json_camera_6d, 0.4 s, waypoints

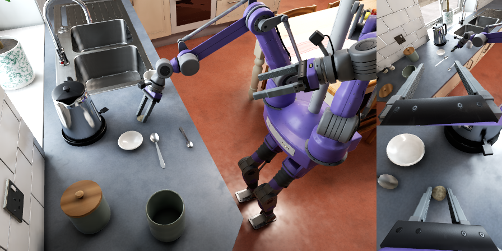R -206 -39 1166, -45 82 36, -61 -58 54, 38. L 191 -105 699, -83 16 54, 33 -64 69, 80. Camera 839, -1 -68 -73
{"right": {"position": [-0.206, -0.039, 1.166], "rotation": [-0.652, -0.027, -0.758, -0.609, -0.577, 0.544], "gripper": 0.038}, "left": {"position": [0.191, -0.105, 0.699], "rotation": [-0.456, -0.749, -0.481, 0.330, -0.644, 0.690], "gripper": 0.080}}

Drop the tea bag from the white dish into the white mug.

{"right": {"position": [-0.206, -0.041, 1.164], "rotation": [-0.657, -0.023, -0.753, -0.609, -0.573, 0.548], "gripper": 0.035}, "left": {"position": [0.191, -0.105, 0.699], "rotation": [-0.456, -0.749, -0.481, 0.330, -0.644, 0.690], "gripper": 0.080}}
